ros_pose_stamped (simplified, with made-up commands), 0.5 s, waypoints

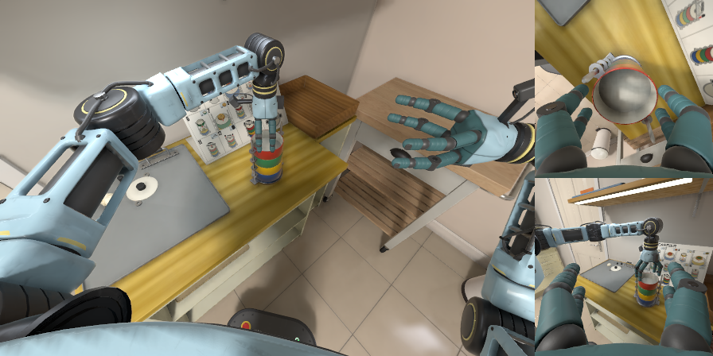R 440 -156 354, 12 99 -7, 99 -13 -3, 112, tips 19 -66 131, 19 66 131, -19 66 131, -19 -66 131. L 590 113 176, 0 0 -100, 97 22 0, 91, tips 19 53 131, 19 -54 131, -19 -54 131, -19 55 132. Base. Camera 129 14 565, 61 12 -78, 20 -98 0
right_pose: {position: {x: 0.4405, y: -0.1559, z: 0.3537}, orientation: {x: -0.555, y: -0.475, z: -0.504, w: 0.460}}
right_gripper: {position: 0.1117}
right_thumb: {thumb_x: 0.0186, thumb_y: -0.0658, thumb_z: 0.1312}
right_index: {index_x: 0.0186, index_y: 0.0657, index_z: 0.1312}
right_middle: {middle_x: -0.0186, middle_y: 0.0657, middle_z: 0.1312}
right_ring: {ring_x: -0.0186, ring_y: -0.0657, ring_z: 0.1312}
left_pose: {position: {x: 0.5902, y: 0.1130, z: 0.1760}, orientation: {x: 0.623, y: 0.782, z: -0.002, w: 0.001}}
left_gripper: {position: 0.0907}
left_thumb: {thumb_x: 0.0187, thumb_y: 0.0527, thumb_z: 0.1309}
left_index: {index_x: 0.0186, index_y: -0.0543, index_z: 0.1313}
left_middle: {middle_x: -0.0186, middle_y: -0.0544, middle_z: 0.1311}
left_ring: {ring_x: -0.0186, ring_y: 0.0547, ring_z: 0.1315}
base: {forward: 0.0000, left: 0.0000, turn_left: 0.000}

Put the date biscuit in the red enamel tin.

right_pose: {position: {x: 0.4403, y: -0.1555, z: 0.3538}, orientation: {x: -0.555, y: -0.476, z: -0.504, w: 0.459}}
left_pose: {position: {x: 0.5336, y: 0.1931, z: 0.1930}, orientation: {x: 0.623, y: 0.782, z: -0.002, w: 0.000}}
left_gripper: {position: 0.0495}
left_thumb: {thumb_x: 0.0187, thumb_y: 0.0307, thumb_z: 0.1310}
left_index: {index_x: 0.0186, index_y: -0.0333, index_z: 0.1313}
left_middle: {middle_x: -0.0186, middle_y: -0.0318, middle_z: 0.1311}
left_ring: {ring_x: -0.0186, ring_y: 0.0340, ring_z: 0.1315}
base: {forward: -0.0001, left: 0.0002, turn_left: 0.000}
